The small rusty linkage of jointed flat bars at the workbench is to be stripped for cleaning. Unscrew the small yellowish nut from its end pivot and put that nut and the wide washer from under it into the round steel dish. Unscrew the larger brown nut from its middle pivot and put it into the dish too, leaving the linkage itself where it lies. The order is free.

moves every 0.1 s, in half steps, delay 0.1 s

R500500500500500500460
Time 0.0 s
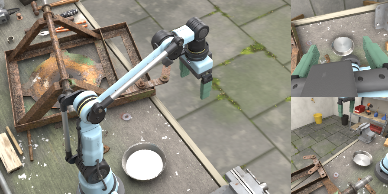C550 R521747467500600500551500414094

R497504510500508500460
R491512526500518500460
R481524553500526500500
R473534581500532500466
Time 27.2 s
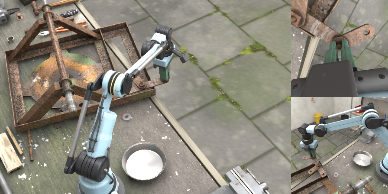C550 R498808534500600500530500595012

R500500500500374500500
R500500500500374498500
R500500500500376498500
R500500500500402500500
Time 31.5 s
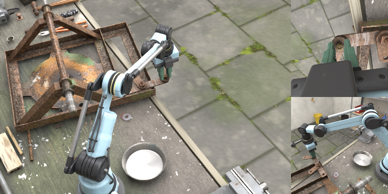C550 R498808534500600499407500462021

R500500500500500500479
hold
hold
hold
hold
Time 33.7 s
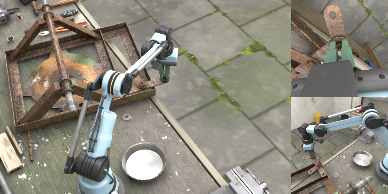C550 R498808534500600500600500496012

R500500500500374500500
R500500500500374500500
R500500500500374500500
R500500500500374500500
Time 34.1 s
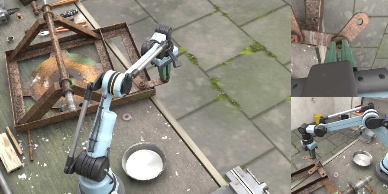C550 R498808534500600500567500574012

R500500500500376500500
R500498500500376500500
R500500500500374500500
R500500500500374500500
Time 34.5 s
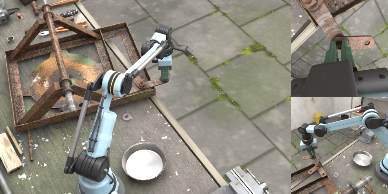C550 R498808534500600500487500599012

R500500500500382500500
R500500500500422500500
hold
hold
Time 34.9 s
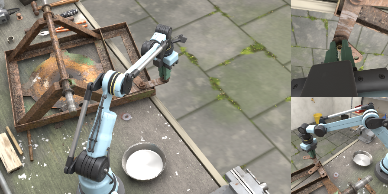C550 R498808534500600500423500563012

hold
R500500500500500500510
R500500500500500500509
hold
hold
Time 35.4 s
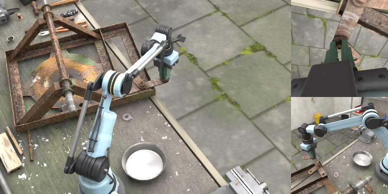C550 R498808534500600500421500561014

hold
hold
R500500500500508500500
R500500500500548500500
R500500500500592500500
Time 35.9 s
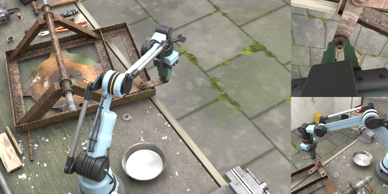C550 R498808534500600500424500565021

R500500500500618500500
R500500500500624500500
R500500500500626500500
R500500500500626500500
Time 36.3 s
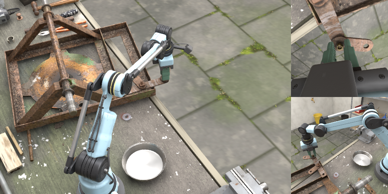C550 R498808534500600500495500600021

R500500500500624500500
R500500500500626500500
R500500500500626500500
R500500500500626500500
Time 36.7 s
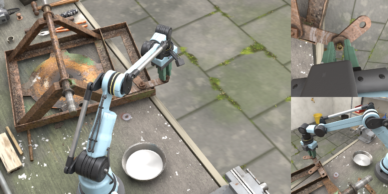C550 R498808534500600500573500568021

R500500500500626500500
R500500500500624500500
R500500500500624500500
R500500500500626500500
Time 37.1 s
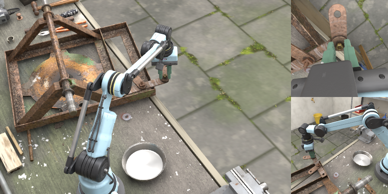C550 R498808534500600500599500488021

R500500500500626500500
R500500500500624500500
R500500500500624500500
R500500500500626500500
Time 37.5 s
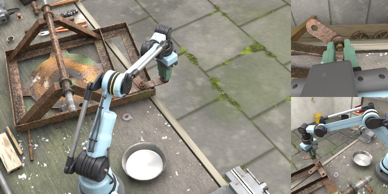C550 R498808534500600500555500417021

R500500500500626500500
R500500500502626500500
R500500500502626500500
R500500500500626500500
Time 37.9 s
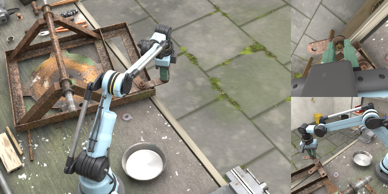C550 R498808534500600500471500404021

R500500500500626500500
R500500500500616500500
R500500500500578500500
R500500500500534500500
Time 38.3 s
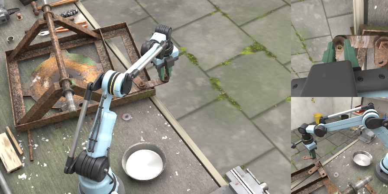C550 R498808534500600500410500456021

hold
hold
R500500500500498500479
hold
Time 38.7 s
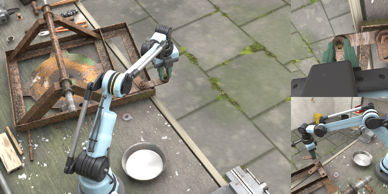C550 R498808534500600500407500462021

R500500500500500500500
hold
hold
hold
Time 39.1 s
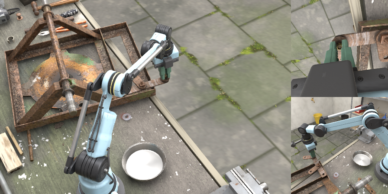C550 R498808534500600500407500462012

R500500500500492500500
R500500500500452500500
R500500500500406500500
R500498500500382500500
R500498500500376500500
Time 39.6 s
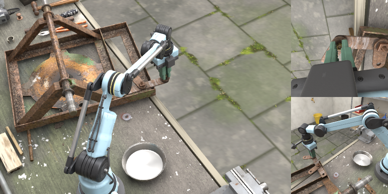C550 R498808534500600500424500435012

R500498500500376500500
R500498500500376500500
R500500500500374500500
R500500500500374500500
